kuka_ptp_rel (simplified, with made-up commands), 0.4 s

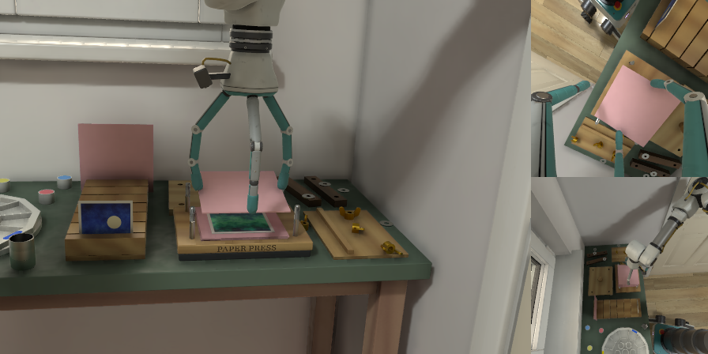R joints 60 72 -97 126 62 -69 46, 383 -334 94, -3 0 -100, 97 22 -3, 132, tips 0 -70 199, 64 36 199, -64 36 199. Torso joints 484. Base. Camera -451 -380 380, 95 2 -30, 4 -100 5

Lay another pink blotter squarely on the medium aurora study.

PTP_REL {A1 -2.72, A2 -1.67, A3 -0.79, A4 -2.94, A5 -2.79, A6 3.05, A7 0.84}
GRIP(116.7)
SET_index({index_x -3.1, index_y -1.2, index_z -1.0})
SET_middle({middle_x 2.9, middle_y -0.7, middle_z -1.0})
